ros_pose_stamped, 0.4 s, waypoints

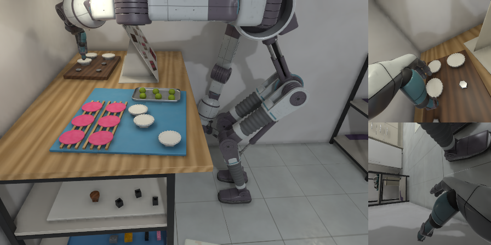R 6 -358 232, -80 -60 1, -47 62 -62, 119, tips 21 -14 152, 30 130 154, 6 130 155. L 903 -12 904, 0 -1 -100, -40 92 -1, 76, tips 21 -9 153, 34 -105 155, 9 -105 155. Base. Camera 333 1229 1306, 2 -84 -54, -100 -5 3
right_pose: {position: {x: 0.0057, y: -0.3577, z: 0.2317}, orientation: {x: -0.010, y: -0.705, z: 0.434, w: 0.561}}
right_gripper: {position: 0.1190}
right_thumb: {thumb_x: 0.0213, thumb_y: -0.0136, thumb_z: 0.1519}
right_index: {index_x: 0.0299, index_y: 0.1296, index_z: 0.1536}
right_middle: {middle_x: 0.0058, middle_y: 0.1303, middle_z: 0.1545}
left_pose: {position: {x: 0.9029, y: -0.0117, z: 0.9043}, orientation: {x: -0.202, y: 0.979, z: -0.003, w: 0.001}}
left_gripper: {position: 0.0760}
left_thumb: {thumb_x: 0.0213, thumb_y: -0.0089, thumb_z: 0.1532}
left_index: {index_x: 0.0344, index_y: -0.1055, index_z: 0.1546}
left_middle: {middle_x: 0.0086, middle_y: -0.1051, middle_z: 0.1552}
base: {forward: 0.0000, left: 0.0000, turn_left: 0.000}

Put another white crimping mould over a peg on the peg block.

right_pose: {position: {x: 0.0056, y: -0.3575, z: 0.2318}, orientation: {x: -0.010, y: -0.706, z: 0.433, w: 0.561}}
right_thumb: {thumb_x: 0.0212, thumb_y: -0.0135, thumb_z: 0.1519}
right_index: {index_x: 0.0300, index_y: 0.1295, index_z: 0.1536}
right_middle: {middle_x: 0.0057, middle_y: 0.1302, middle_z: 0.1545}
left_pose: {position: {x: 0.8051, y: 0.1134, z: 0.9249}, orientation: {x: -0.202, y: 0.979, z: -0.003, w: 0.000}}
left_gripper: {position: 0.0805}
left_thumb: {thumb_x: 0.0213, thumb_y: -0.0074, thumb_z: 0.1531}
left_index: {index_x: 0.0334, index_y: -0.1079, index_z: 0.1546}
left_middle: {middle_x: 0.0086, middle_y: -0.1085, middle_z: 0.1542}
base: {forward: 0.0001, left: -0.0001, turn_left: 0.000}
